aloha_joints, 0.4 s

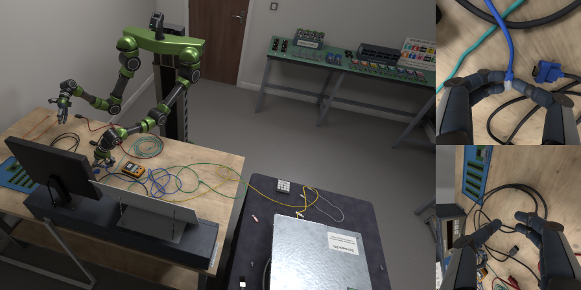R joints 38 25 119 51 -83 137, 603 -454 1009, 59 0 -81, -74 -40 -53, 22, tips 0 -20 145, 12 19 146, -12 19 147. L joints -23 52 53 17 -66 155, 749 -97 860, 4 -4 -100, 69 -72 6, 9, tips 0 14 130, 12 -13 131, -12 -13 131. Torso joints 480. Base. Camera 1578 715 2107, -70 -11 -70, -24 97 8
[-0.398, 0.916, 0.933, 0.304, -1.153, 2.705, 0.07, 0.000, 0.014, 0.130, 0.012, -0.013, 0.131, -0.012, -0.013, 0.131, 0.656, 0.439, 2.078, 0.885, -1.456, 2.397, 0.17, 0.000, -0.020, 0.145, 0.012, 0.019, 0.146, -0.012, 0.019, 0.147, 0.480, 0.000, 0.000, 0.000]

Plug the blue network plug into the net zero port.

[-0.398, 0.914, 0.930, 0.304, -1.152, 2.704, 0.00, 0.000, 0.001, 0.120, 0.012, -0.003, 0.125, -0.012, -0.003, 0.125, 0.656, 0.440, 2.078, 0.885, -1.456, 2.397, 0.17, 0.000, -0.020, 0.145, 0.012, 0.019, 0.146, -0.012, 0.019, 0.147, 0.479, 0.000, 0.000, 0.000]
